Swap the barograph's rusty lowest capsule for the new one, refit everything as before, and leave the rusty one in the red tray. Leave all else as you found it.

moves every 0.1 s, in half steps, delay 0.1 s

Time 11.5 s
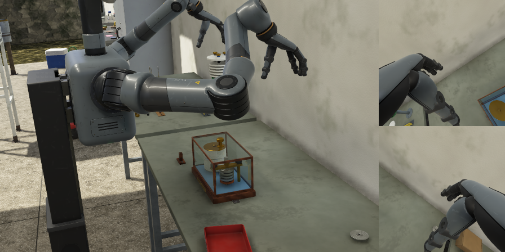C520 R568582600499600500594501534096t517487622i529606623m506607625r482607621e522574512 L516571699500600500406500466096t517513622i529394623m506393625r482393621e423576713

B500500564
B500500560
B500500554
L501500499 B500500548
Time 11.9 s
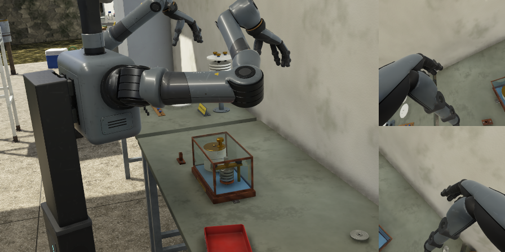C520 R561582630499600500586501552096t517487622i529606623m506607625r482607621e533574535 L490571717500600500415500448096t517513622i529394623m506393625r482393621e396576712

B500500543
R503500497 B500500537
B500500530
R501500496 B500500524
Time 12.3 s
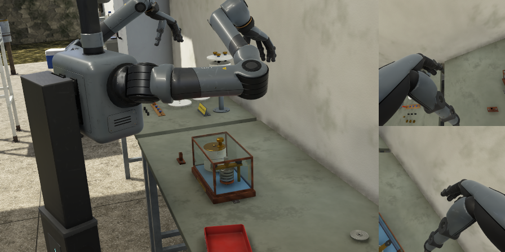C520 R554582649499600500578501563096t517487622i529606623m506607625r482607621e539574551 L472571726500600500423500437096t517513622i529394623m506393625r482393621e379576709

L503498497 B500500517
R501500496 B500500510
L503500497
R501500499
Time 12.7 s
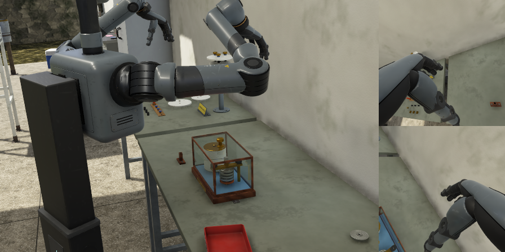C520 R550582656499600500574501567096t517487622i529606623m506607625r482607621e540574558 L464571729500600500426500433096t517513622i529394623m506393625r482393621e372576707

hold
hold
hold
hold
